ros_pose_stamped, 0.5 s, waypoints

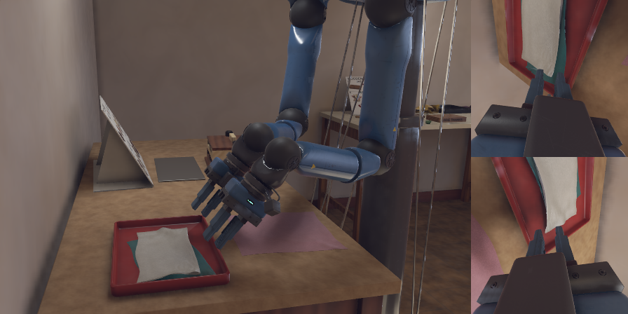R 516 140 72, 64 -5 -77, 76 -5 64, 22. L 529 321 72, 64 -4 -77, -76 5 -64, 22. Base. Camera 745 1163 460, -29 -93 -24, -96 29 1
right_pose: {position: {x: 0.5165, y: 0.1400, z: 0.0724}, orientation: {x: 0.687, y: 0.641, z: 0.232, w: 0.251}}
right_gripper: {position: 0.0220}
left_pose: {position: {x: 0.5287, y: 0.3206, z: 0.0717}, orientation: {x: -0.642, y: 0.687, z: -0.250, w: 0.233}}
left_gripper: {position: 0.0219}
base: {forward: 0.0000, left: 0.0000, turn_left: 0.000}

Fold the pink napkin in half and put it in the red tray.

right_pose: {position: {x: 0.5096, y: 0.1401, z: 0.0844}, orientation: {x: 0.687, y: 0.641, z: 0.231, w: 0.252}}
left_pose: {position: {x: 0.5223, y: 0.3212, z: 0.0841}, orientation: {x: -0.642, y: 0.686, z: -0.249, w: 0.234}}
base: {forward: 0.0000, left: 0.0001, turn_left: 0.000}
